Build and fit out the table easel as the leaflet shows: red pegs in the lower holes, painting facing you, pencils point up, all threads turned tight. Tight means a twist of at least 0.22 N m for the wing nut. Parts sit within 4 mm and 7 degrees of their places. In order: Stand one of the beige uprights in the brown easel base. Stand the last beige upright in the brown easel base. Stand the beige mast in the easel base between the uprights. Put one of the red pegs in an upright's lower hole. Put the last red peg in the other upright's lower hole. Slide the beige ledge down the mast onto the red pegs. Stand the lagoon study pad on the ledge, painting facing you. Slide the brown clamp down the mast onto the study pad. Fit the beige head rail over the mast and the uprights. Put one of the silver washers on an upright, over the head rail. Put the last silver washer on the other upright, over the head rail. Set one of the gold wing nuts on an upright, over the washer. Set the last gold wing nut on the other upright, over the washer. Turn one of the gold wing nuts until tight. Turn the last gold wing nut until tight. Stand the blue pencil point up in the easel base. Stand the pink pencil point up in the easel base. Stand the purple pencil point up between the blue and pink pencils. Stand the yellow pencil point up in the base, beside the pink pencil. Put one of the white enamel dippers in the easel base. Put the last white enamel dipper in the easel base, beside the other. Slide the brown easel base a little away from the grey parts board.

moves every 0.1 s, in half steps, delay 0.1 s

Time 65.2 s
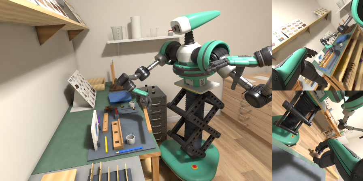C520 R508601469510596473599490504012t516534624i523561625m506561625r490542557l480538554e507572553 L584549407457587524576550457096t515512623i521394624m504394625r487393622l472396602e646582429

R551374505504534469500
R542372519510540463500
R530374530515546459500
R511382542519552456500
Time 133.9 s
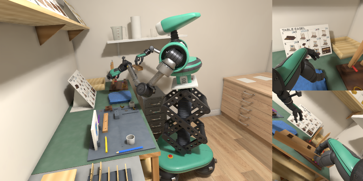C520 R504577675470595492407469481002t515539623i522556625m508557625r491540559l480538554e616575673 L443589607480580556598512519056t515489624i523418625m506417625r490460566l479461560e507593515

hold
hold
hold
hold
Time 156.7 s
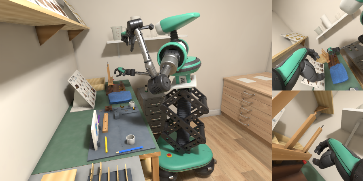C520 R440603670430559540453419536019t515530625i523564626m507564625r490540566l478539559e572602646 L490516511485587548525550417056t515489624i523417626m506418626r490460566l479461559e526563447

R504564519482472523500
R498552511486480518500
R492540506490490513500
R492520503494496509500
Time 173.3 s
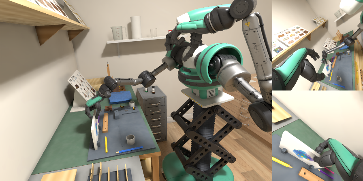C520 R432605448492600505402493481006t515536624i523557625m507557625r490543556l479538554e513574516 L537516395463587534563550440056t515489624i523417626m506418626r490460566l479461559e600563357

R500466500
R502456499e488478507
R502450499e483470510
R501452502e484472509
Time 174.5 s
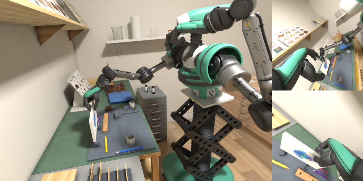C520 R432591448492600505402493481006t515536624i523557625m507557625r490543556l479538554e509567517 L537516395463587534563550440056t515489624i523417626m506418626r490460566l479461559e600563357

R503484500498500501500e506496495 L503488500e488494501
R503466500e516482485 L506472501e481484504
R502448499e523462478 L506454501500500503500e479466506
R503442500e523452478 L506444501e482454503
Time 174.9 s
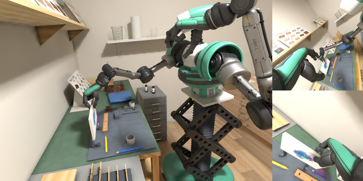C520 R432585448492600504402493481006t515536624i523557625m507557625r490543556l479538554e512564514 L537511395463586534562550440056t515489624i523417626m506418626r490460566l479461559e597559357

R503442500e520452480 L504444502e484450502
R500454500e518454484 L500454500e490456503
R498460501e518456487 L497460500e492462506
R498462501e518454487 L497460500e492462506
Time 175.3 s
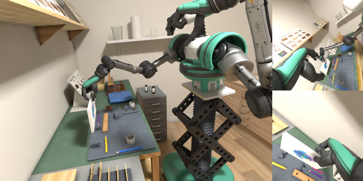C520 R432575448492600504402493481006t515536624i523557625m507557625r490543556l479538554e516554511 L537501395463586534562551440056t515489624i523417626m506418626r490460566l479461559e595550358

R500462500e519454486 L498460501e488462507
R502470499e519456486 L498468501500500497500e486470511
Re516474488 Le486486511
L498496501
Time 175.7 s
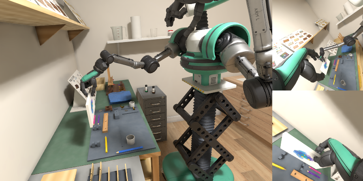C520 R432569448492600504402493481006t515536624i523557625m507557625r490543556l479538554e518547508 L537495395464587534562550440056t515489624i523417626m506418626r490460566l479461559e593545359

hold
hold
hold
hold
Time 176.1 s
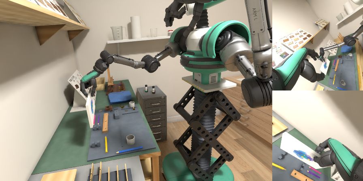C520 R432570447492600505402493481006t515536624i523557625m507557625r490543556l479538554e520546508 L536495395464587534563550440056t515489624i523417626m506418626r490460566l479461559e592545360

B501498500
B503490500
B508477501
B513463501
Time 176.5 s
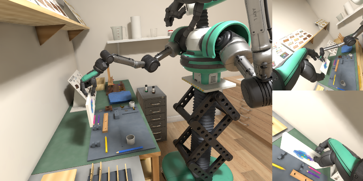C520 R432570449492600505402493481006t515536624i523557625m507557625r490543556l479538554e519546509 L536495396463586535562550440056t515489624i523417626m506418626r490460566l479461559e591545361

B517452502
B520444502
B522440502
B522439502
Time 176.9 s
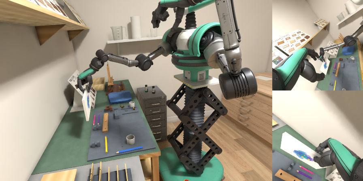C520 R419570470492600504402493481006t515536624i523557625m507557625r490543556l479538554e506546531 L524495419463587534563550440056t515489624i523417626m506418626r490460566l479461559e579545383

B520442502
B518449502
L503498498 B515459501
B511471501
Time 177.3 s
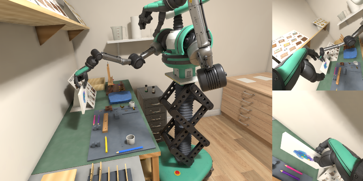C520 R409570487492600504402493480006t515536624i523557625m507557625r490543556l479538554e497546546 L514495436463587534563550441056t515489624i523417626m506418626r490460566l479461559e571544398

B505485500
R504496492
hold
hold
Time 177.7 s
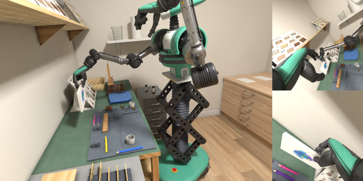C520 R406570492492600504402493480006t515536624i523557625m507557625r490543556l479538554e493546553 L511495440463587534563550441056t515489624i523417626m506418626r490460566l479461559e567544405

hold
hold
hold
hold
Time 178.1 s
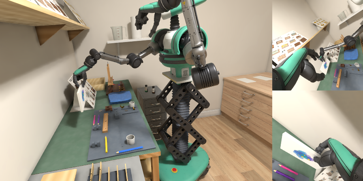C520 R406570492492600504402493480006t515536624i523557625m507557625r490543556l479538554e493546553 L511495441463587534563550441056t515489624i523417626m506418626r490460566l479461559e567544405

hold
R510494510e497510520
R517492530498500501500e494522542
R527494552e494536569
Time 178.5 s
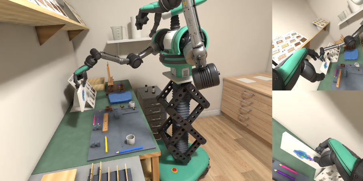C520 R408569494491600504402492480006t515536624i523557625m507557625r490543556l479538554e492548556 L511495440463587534563550441056t515489624i523417626m506418626r490460566l479461559e567544405

R539496569e499544586
R553502591498500501500e508554604
R562502606e521560612
R562504616498502501500e532556610
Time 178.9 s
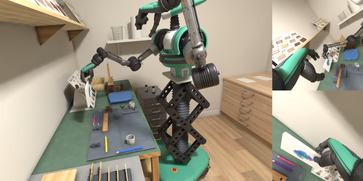C520 R416569510489599503402490480006t515536624i523557625m507557625r490543556l479538554e493558576 L511495440463587534563550441056t515489624i523417626m506418626r490460566l479461559e567544405

R557502620
R554502622
R552502623499500498500
R550500625
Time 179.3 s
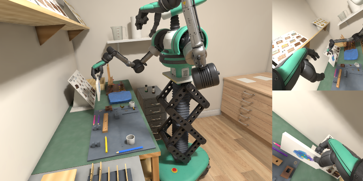C520 R427570534489599502402489481006t515536624i523557625m507557625r490543556l479538554e502567597 L511495440463587534563550441056t515489624i523417626m506418626r490460566l479461559e567544405

R546496625500500500500
R542494626500500500500
R538494629
R536494628499502498500
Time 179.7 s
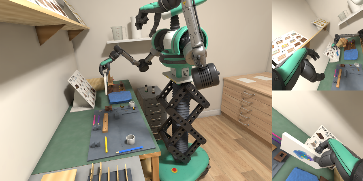C520 R435570559488599501402488481006t515536624i523557625m507557625r490543556l479538554e515568617 L511495440463587534563550441056t515489624i523417626m506418626r490460566l479461559e567544405

R531492629
R527488630
R522486630
R518486628499500498500
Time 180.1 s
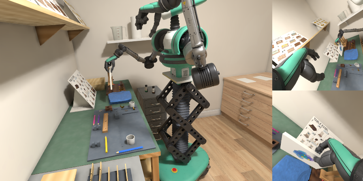C520 R440568585488599500402489482006t515536624i523557625m507557625r490543556l479538554e530565632 L511495440463587534563550441056t515489624i523417626m506418626r490460566l479461559e567544405

R514486629
R510484630
R505482631500502497500
R497480630
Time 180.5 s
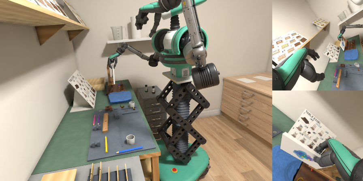C520 R442566608489599499402489482006t515536624i523557625m507557625r490543556l479538554e539563636 L511495440463587534563550441056t515489624i523417626m506418626r490460566l479461559e567544405

R491480629500502497500
R486480628500502497500
R479480626499502496500
R470482617
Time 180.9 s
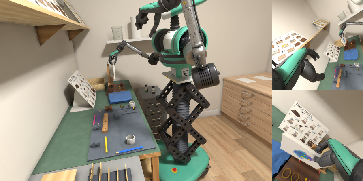C520 R440562634491600499402491483006t515536624i523557625m507557625r490543556l479538554e540560639 L511495440463587534563550441056t515489624i523417626m506418626r490460566l479461559e567544405

R464486606499502498500
R459498585500502497500
R458506564
R465514536
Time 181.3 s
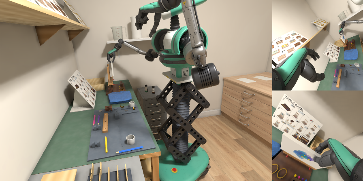C520 R432561655494600498402494484006t515536624i523557625m507557625r490543556l479538554e532549644 L511495440463587534563550441056t515489624i523417626m506418626r490460566l479461559e567544405

R475516516
R487512502500500500500
R494502499
R499498498
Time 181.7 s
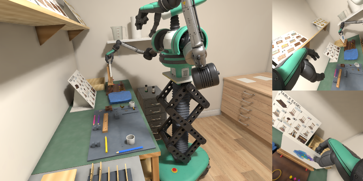C520 R428564657494600498402494484006t515536624i523557625m507557625r490543556l479538554e529547644 L511495440463587534563550441056t515489624i523417626m506418626r490460566l479461559e567544405

hold
hold
hold
R496506498
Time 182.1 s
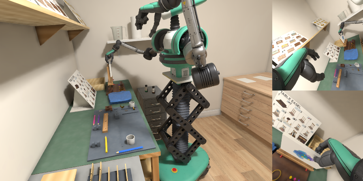C520 R428564657494600498402494484006t515536624i523557625m507557625r490543556l479538554e529547644 L511495440463587534563550441056t515489624i523417626m506418626r490460566l479461559e567544405

R493514498499500498500
R492524496
R493528498
R496530498
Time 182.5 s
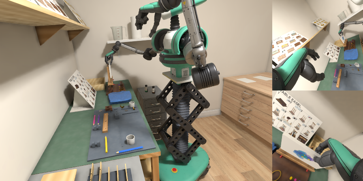C520 R426568656495600498401495484006t515536624i523557625m507557625r490543556l479538554e528548643 L511495440463587534563550441056t515489624i523417626m506418626r490460566l479461559e567544405

R500524500
R502518499
R502512499
R500506500
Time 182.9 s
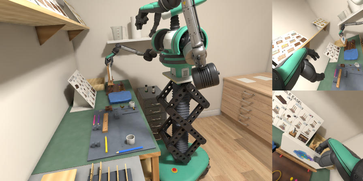C520 R426572656495600498401494484006t515536624i523557625m507557625r490543556l479538554e529550642 L511495440463587534563550441056t515489624i523417626m506418626r490460566l479461559e567544405

R500500500
hold
hold
hold
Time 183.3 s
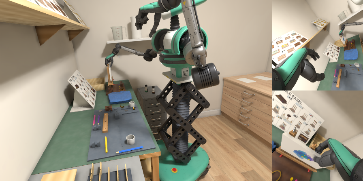C520 R426573656495600498401494484006t515536624i523557625m507557625r490543556l479538554e529550642 L511495440463587534563550441056t515489624i523417626m506418626r490460566l479461559e567544405

R500498500
R500502500
R499502498499500498500
R499504498
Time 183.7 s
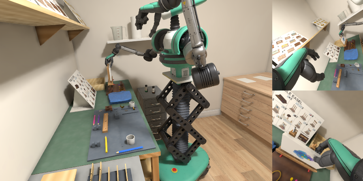C520 R426574656495600498401495484006t515536624i523557625m507557625r490543556l479538554e529551642 L511495440463587534563550441056t515489624i523417626m506418626r490460566l479461559e567544405

R499502498
R500504500
R500504500
R501504502
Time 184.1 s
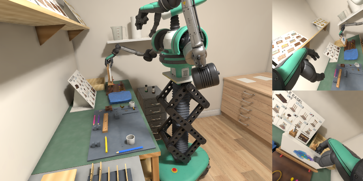C520 R426575656496600498401495484006t515536624i523557625m507557625r490543556l479538554e529551642 L511495440463587534563550441056t515489624i523417626m506418626r490460566l479461559e567544405

R500504500
R500506500
R502510499
R502512499
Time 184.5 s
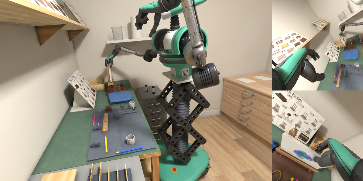C520 R426577656496600497401495484006t515536624i523557625m507557625r490543556l479538554e529551641 L511495440463587534563550441056t515489624i523417626m506418626r490460566l479461559e567544405

R500508500
R500504500
hold
hold
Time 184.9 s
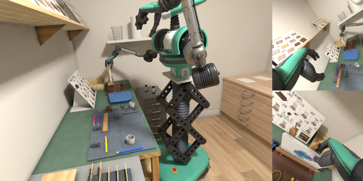C520 R426578656496600497401495484006t515536624i523557625m507557625r490543556l479538554e529552641 L511495440463587534563550441056t515489624i523417626m506418626r490460566l479461559e567544405

hold
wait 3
R500500500t502517494i499491497m499492497l500500501
Rt501500500i500499500m500499500l500500501
Rt500499500i500501500m500501500l501500500
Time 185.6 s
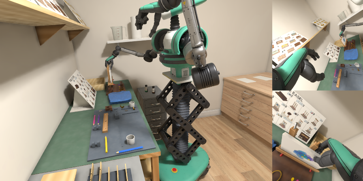C520 R426578656495600497401495484007t515536624i523558626m507558626r490543556l479538554e529552641 L511495440463587534563550441056t515489624i523417626m506418626r490460566l479461559e567544405

Rt500499500i500502500m500502500l501500500
Rt500499499m500502499
Rt500498500i500503500m500503500
Rt500493500i500507500m500507500r500498504l500500501
Rt500495500i500506500m499506500l500500502
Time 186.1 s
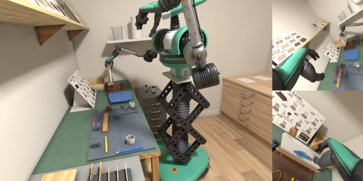C520 R426578656495600497401495484014t515532624i523561626m507561625r490543556l479538554e529552641 L511495440463587534563550441056t515489624i523417626m506418626r490460566l479461559e567544405

Rr500498507l500501504
Ri501501500
R502494499r500500504l500501503
R502486499r500500502
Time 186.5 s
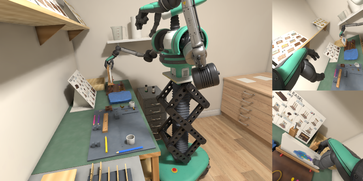C520 R426578656495600497401495484023t515528624i523566626m507566625r490540563l479539558e529552641 L511495440463587534563550441056t515489624i523417626m506418626r490460566l479461559e567544405

R501476502r500500502
R501466502r500500502
R503458500
R503454500r500500501
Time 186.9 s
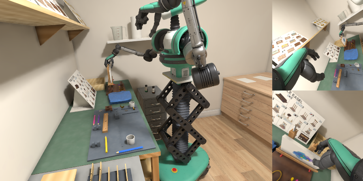C520 R426573656495600497401495484023t515528624i524566626m506566625r490540565l478539559e529550642 L511495440463587534563550441056t515489624i523417626m506418626r490460566l479461559e567544405

R501458502
R503464500
R503476500
hold
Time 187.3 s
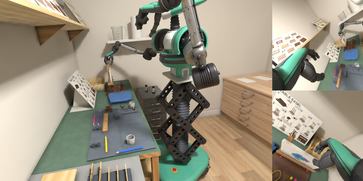C520 R427565657495600498401495484023t515528624i524566626m506566625r490540566l479539559e528547643 L511495440463587534563550441056t515489624i523417626m506418626r490460566l479461559e567544405

hold
hold
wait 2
R498500501
hold
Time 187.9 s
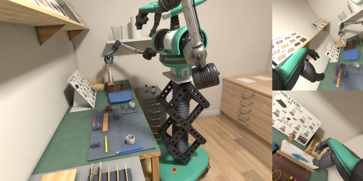C520 R427565657495600497401495484023t515528624i524566626m506566625r490540566l479539559e528547643 L511495440463587534563550441056t515489624i523417626m506418626r490460566l479461559e567544405

hold
hold
R497488490501496502500t500495500i500505499m500505500
R492476476502492503500t500489500i500511499m500511500
R487462455505486506500t500484500i500515500m500515500
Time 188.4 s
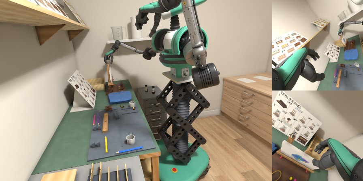C520 R426563655494600498402494481033t515523624i524571625m507571625r490540566l479539559e527546643 L511495440463587534563550441056t515489624i523417626m506418626r490460566l479461559e567544405

R484456435505482506500t500485500i500515500m500515500
R485452406502476506500
R491460384500472503500
R502482372499470498500
